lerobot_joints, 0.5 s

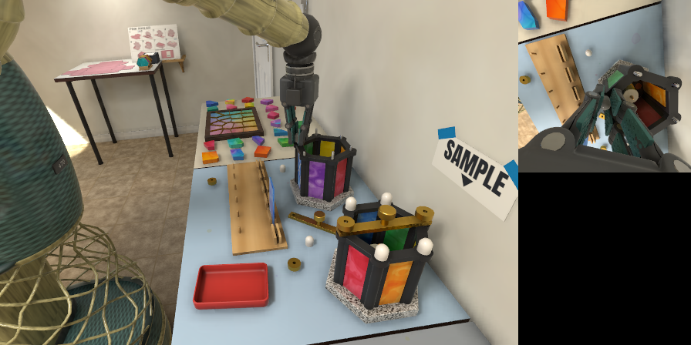R joints 129 16 47 87 -48 -69 -13, 809 -26 162, 0 0 -100, 87 -50 0, 13. Torso joints 502. Camera 650 -689 480, 7 84 -53, 99 -11 -5
{"j1.pos": 128.9, "j2.pos": 16.1, "j3.pos": 46.7, "j4.pos": 86.6, "j5.pos": -47.7, "j6.pos": -68.5, "j7.pos": -13.0, "grip.pos": 12, "t1.pos": 501.5}

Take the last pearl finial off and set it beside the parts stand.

{"j1.pos": 131.9, "j2.pos": 17.7, "j3.pos": 47.4, "j4.pos": 91.2, "j5.pos": -47.5, "j6.pos": -68.7, "j7.pos": -11.3, "grip.pos": 6, "t1.pos": 500.8}
